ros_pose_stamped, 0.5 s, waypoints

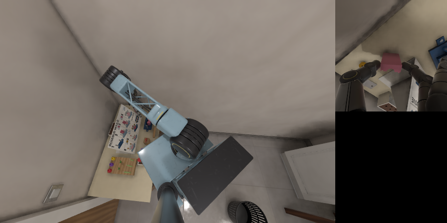R 762 72 72, -4 11 -99, -98 -19 2, 55, tips 0 -40 176, 30 125 157, 0 38 178, -30 124 157. Base. Camera -5 165 1181, 41 -29 -86, -58 -82 0
pose: {position: {x: 0.7620, y: 0.0718, z: 0.0721}, orientation: {x: -0.770, y: 0.635, z: 0.050, w: 0.029}}
gripper: {position: 0.0546}
thumb: {thumb_x: 0.0000, thumb_y: -0.0400, thumb_z: 0.1757}
index: {index_x: 0.0303, index_y: 0.1246, index_z: 0.1571}
middle: {middle_x: 0.0000, middle_y: 0.0379, middle_z: 0.1779}
ring: {ring_x: -0.0303, ring_y: 0.1244, ring_z: 0.1571}
base: {forward: 0.0000, left: 0.0000, turn_left: 0.000}

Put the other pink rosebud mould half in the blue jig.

pose: {position: {x: 0.7601, y: 0.0708, z: 0.0798}, orientation: {x: -0.773, y: 0.632, z: 0.049, w: 0.032}}
gripper: {position: 0.0352}
thumb: {thumb_x: 0.0000, thumb_y: -0.0233, thumb_z: 0.1725}
index: {index_x: 0.0303, index_y: 0.1134, index_z: 0.1657}
middle: {middle_x: 0.0000, middle_y: 0.0130, middle_z: 0.1717}
ring: {ring_x: -0.0303, ring_y: 0.1129, ring_z: 0.1661}
base: {forward: 0.0002, left: 0.0000, turn_left: 0.000}
